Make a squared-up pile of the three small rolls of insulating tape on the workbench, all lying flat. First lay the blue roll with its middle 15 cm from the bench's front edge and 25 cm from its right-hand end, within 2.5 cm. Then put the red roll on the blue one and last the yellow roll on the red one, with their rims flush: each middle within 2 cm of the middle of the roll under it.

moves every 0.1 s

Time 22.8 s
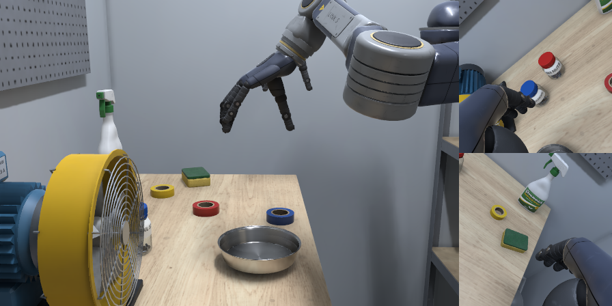C514 R537536572500600500400500507096t515488623i521606624m504606625r487607622l472604602e618533597 L511543469500600500600500494096t515512623i521394624m504394625r487393622l472396602e545515392

R501499499t500501500i500499500m500499500r500499500 L501499499
R500502493t500505501i500495501m500495500r500495500l500497502
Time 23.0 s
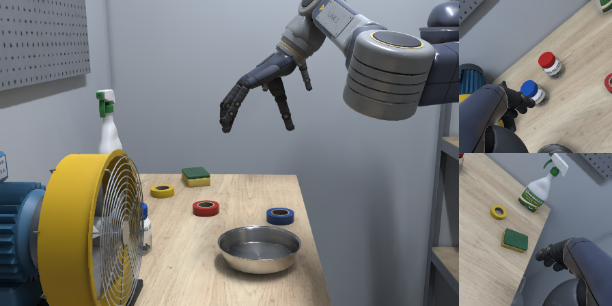C514 R537536572500600500400500507096t515489623i521605625m504606625r487606622l472604602e618533597 L511543469500600500600500494096t515512623i521394624m504394625r487393622l472396602e545515392

R499507484t500504501i500495501
R498513474t500504501i500497501m501500500r500496500l500496502
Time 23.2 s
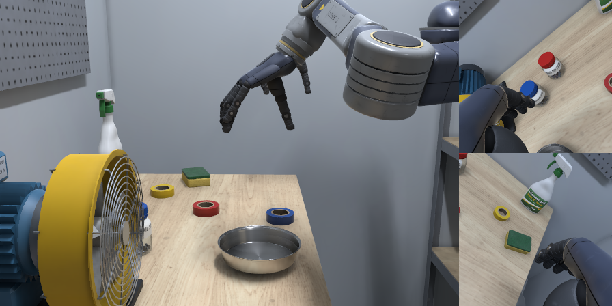C514 R536538568500600500400500507094t515492624i521601625m504602625r488602622l472602604e617534596 L511543469500600500600500494096t515512623i521394624m504394625r487393622l472396602e545515392

R497517466m500498500l500498501 L501500498
R495521459e484507496
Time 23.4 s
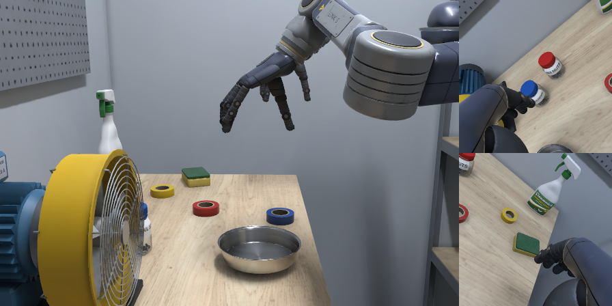C514 R535542560500600500400500507093t515493624i521601626m504602625r488601622l472600605e614536596 L511543469500600500600500494096t515512623i521394624m504394625r487393622l472396602e545515392

R495523456e480506495
R495525455e476508493
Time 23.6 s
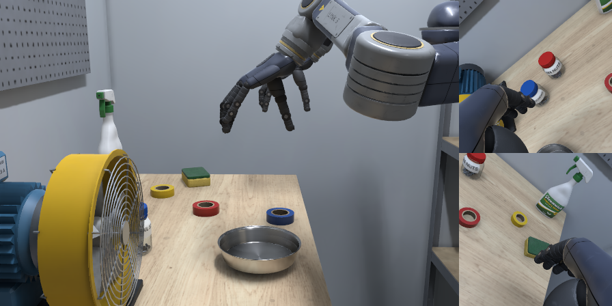C514 R533548550500600500400500507092t515493624i521601626m504601625r488601622l472600604e610537595 L511544469500600500600500494096t515512623i521394624m504394625r487393622l472396602e545515392

R495526454e474510491
R495526454e471508488
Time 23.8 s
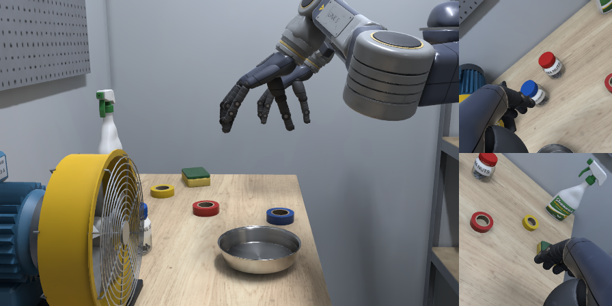C514 R532554540500600500400500507092t515494624i521601626m504601625r488601622l472600604e604539593 L511543469500600500600500494096t515512623i521394624m504394625r487393622l472396602e545515392

R495527455e470508486
R495528456e469510483
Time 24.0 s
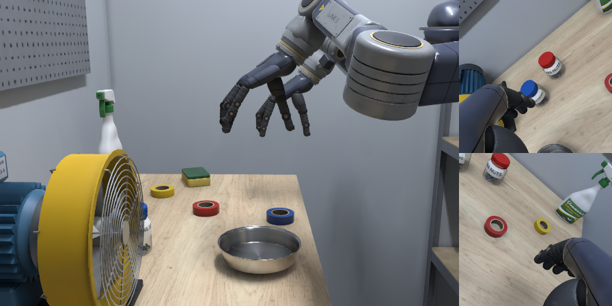C514 R530560530500600500400500507092t515494624i521601626m504601625r488601622l472600604e598541590 L511543469500600500600500494096t515512623i521394624m504394625r487393622l472396602e545515392

R495528457e469511481
R495529457e470511479
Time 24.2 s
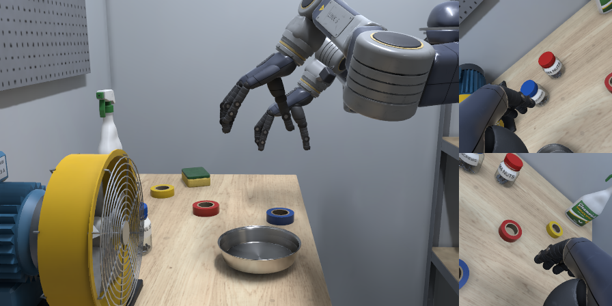C514 R529567521500600500400500507092t515494624i521601626m504601625r488601622l472600604e591543586 L511544469500600500600500494096t515512623i521394624m504394625r487393622l472396602e545515392

R495530458e472512476
R496532459e476514475
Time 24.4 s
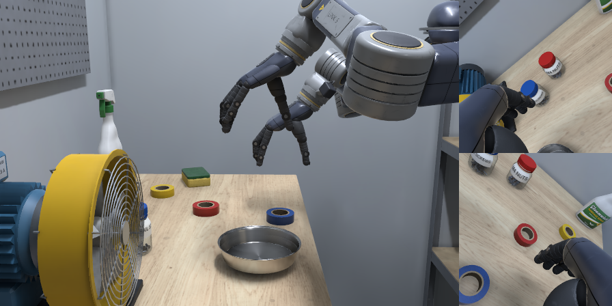C514 R527574512500600500400500507092t515494624i521601626m504601625r488601622l472600604e584546581 L511543469500600500600500494096t515512623i521394624m504394625r487393622l472396602e545515392

R496534461e479515474
R497533467e485515477
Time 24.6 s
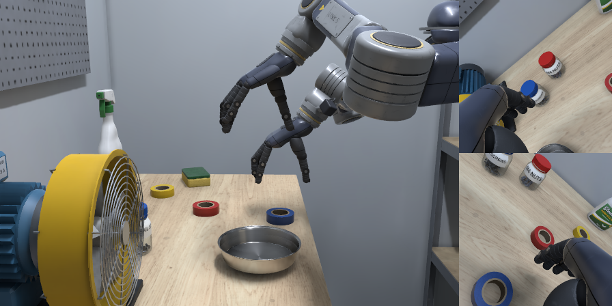C514 R526582503500600500400500507092t515494624i521601626m504601625r488601622l472600604e579549575 L511544469500600500600500494096t515512623i521394624m504394625r487393622l472396602e545515392

R498530475e491513482
R499524484
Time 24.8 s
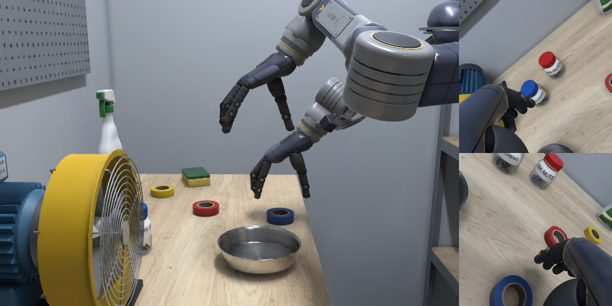C514 R526588498500600500400500507092t515494624i521601626m504601625r488601622l472600604e577552571 L511544469500600500600500494096t515512623i521394624m504394625r487393622l472396602e545515392

R500518492
R501511497
